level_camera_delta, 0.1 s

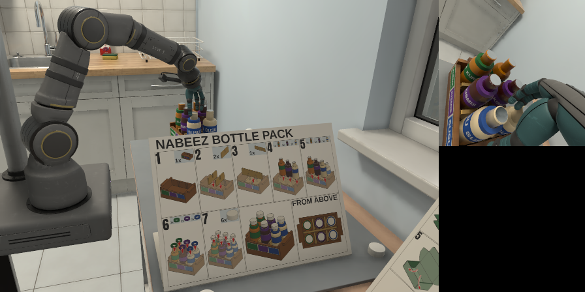R -76 360 1154, 1 100 -1, 33 0 94, 60, tips 12 2 104, 18 75 106, 3 76 105. Base. Camera 540, 1 39 92, 100 -2 0

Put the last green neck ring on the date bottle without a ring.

R519488435500513501501t500499500i500500500m500500500
